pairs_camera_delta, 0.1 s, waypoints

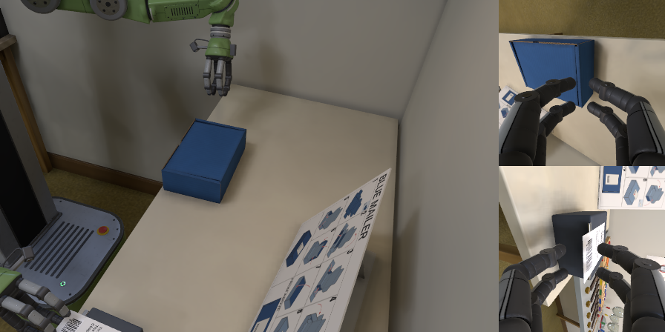R -353 286 737, 82 57 7, 45 -55 -70, 39, tips 18 -27 147, 18 28 147, -18 28 147, -18 -28 147. L -95 -223 1210, -7 98 19, 26 -16 95, 16, tips 19 16 147, 18 -16 146, -18 -16 147, -18 16 147. Base. Camera 802, 6 -74 -67

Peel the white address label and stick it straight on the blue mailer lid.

R: position x=+16 y=+4 z=-3 rotation rx=+0.2 ry=+0.0 rz=+0.0 grip=-12 thumb thumb_x=+0 thumb_y=+7 thumb_z=+0 index index_x=+0 index_y=-7 index_z=+0 middle middle_x=+0 middle_y=-7 middle_z=+0 ring ring_x=+0 ring_y=+8 ring_z=+0 | L: position x=+0 y=-1 z=+1 rotation rx=-0.2 ry=+0.5 rz=+0.1 grip=+1 thumb thumb_x=+0 thumb_y=+0 thumb_z=+0 index index_x=+0 index_y=+0 index_z=+0 middle middle_x=+0 middle_y=+0 middle_z=+0 ring ring_x=+0 ring_y=+0 ring_z=+0 | base forward=+0 left=+0 turn_left=+0.0
